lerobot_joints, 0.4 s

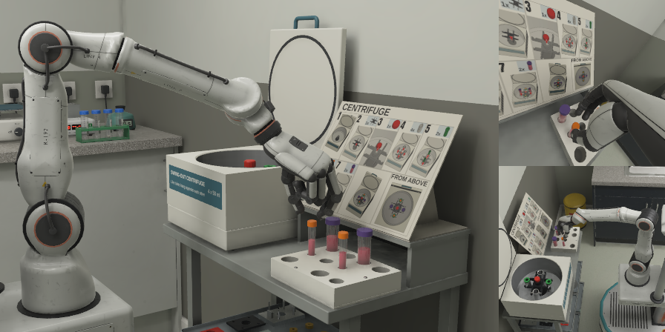R joints 21 -6 117 -28 37 44, 582 -200 158, 21 16 -96, 56 -83 -1, 32, tips 22 40 177, 34 93 178, 9 93 178, -14 57 94, -30 56 85. Torso joints 345. Base. Camera -341 -1316 531, 55 81 -19, 83 -56 0
{"j1.pos": 20.6, "j2.pos": -5.6, "j3.pos": 117.3, "j4.pos": -28.5, "j5.pos": 36.8, "j6.pos": 44.2, "grip.pos": 24, "thumb_x.pos": 21.8, "thumb_y.pos": 39.7, "thumb_z.pos": 176.8, "index_x.pos": 33.6, "index_y.pos": 93.4, "index_z.pos": 178.1, "middle_x.pos": 8.7, "middle_y.pos": 93.3, "middle_z.pos": 177.9, "ring_x.pos": -13.8, "ring_y.pos": 57.2, "ring_z.pos": 93.7, "little_x.pos": -30.5, "little_y.pos": 55.9, "little_z.pos": 84.6, "t1.pos": 344.5, "forward.pos": 0.0, "left.pos": 0.0, "turn_left.pos": 0.0}

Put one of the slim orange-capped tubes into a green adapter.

{"j1.pos": 20.2, "j2.pos": -4.1, "j3.pos": 119.3, "j4.pos": -30.6, "j5.pos": 33.4, "j6.pos": 49.0, "grip.pos": 19, "thumb_x.pos": 21.8, "thumb_y.pos": 44.2, "thumb_z.pos": 176.8, "index_x.pos": 33.6, "index_y.pos": 89.4, "index_z.pos": 178.1, "middle_x.pos": 8.7, "middle_y.pos": 89.3, "middle_z.pos": 177.9, "ring_x.pos": -13.8, "ring_y.pos": 57.3, "ring_z.pos": 93.9, "little_x.pos": -30.3, "little_y.pos": 55.9, "little_z.pos": 84.6, "t1.pos": 344.6, "forward.pos": -0.1, "left.pos": 0.0, "turn_left.pos": 0.0}
